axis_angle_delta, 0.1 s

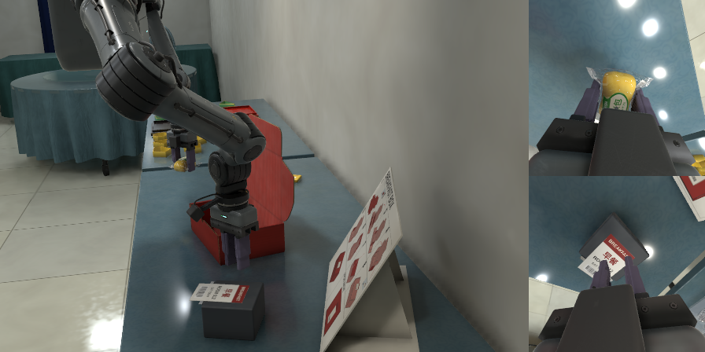R 262 -330 931, 1 1 -100, 64 -77 0, 26. L 132 495 906, 0 0 -100, -78 63 0, 50. Base. Camera 222 -1498 1479, 9 95 -30, 99 -10 -4

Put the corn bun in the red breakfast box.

right position: 0.0 0.0 0.0
left position: 1.8 -4.1 0.3; rotation: 0.00 0.00 1.00 9.0; gripper: 4.9
base: 0.0 0.0 0.0
